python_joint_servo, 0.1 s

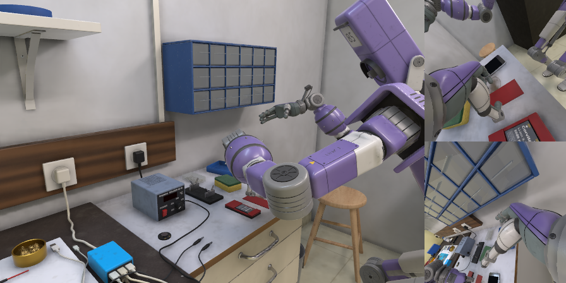R joints 78 27 -10 103 -103 72 -120, 592 -75 985, -10 95 -29, 99 7 -11, 96, tips 15 -12 123, 21 106 124, 4 106 125, -13 107 122. L joints 75 65 -39 109 -76 78 122, 442 229 772, 0 0 -100, 0 100 0, 32, tips 16 -14 109, 16 -79 109, 6 -43 74, -10 -40 66. Torso joints 267. Camera -75 975 1180, 68 -69 -24, -71 -70 -1
right.servo_j([1.355, 0.475, -0.169, 1.795, -1.794, 1.250, -2.099])
right.gripper.move(0.096)
right.move_thumb(0.015, -0.012, 0.123)
right.move_index(0.021, 0.106, 0.124)
right.move_middle(0.004, 0.106, 0.125)
right.move_ring(-0.013, 0.107, 0.122)
left.servo_j([1.307, 1.136, -0.677, 1.904, -1.334, 1.363, 2.137])
left.gripper.move(0.032)
left.move_thumb(0.016, -0.014, 0.109)
left.move_index(0.016, -0.079, 0.109)
left.move_middle(0.006, -0.043, 0.074)
left.move_ring(-0.010, -0.040, 0.066)
torso.move(0.267)

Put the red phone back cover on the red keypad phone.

left.servo_j([1.290, 1.133, -0.683, 1.896, -1.345, 1.347, 2.122])
left.gripper.move(0.033)
left.move_index(0.015, -0.079, 0.109)
left.move_ring(-0.010, -0.040, 0.065)
